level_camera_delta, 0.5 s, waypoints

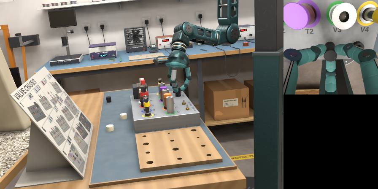R 118 354 1353, -7 100 3, 44 0 90, 18, tips 0 -18 153, 15 8 152, -15 9 153. Base. Camera 452, -3 26 96, 99 10 0

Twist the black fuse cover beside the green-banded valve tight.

R501499500503452500509t500495500i505503500m496502501 B500500500
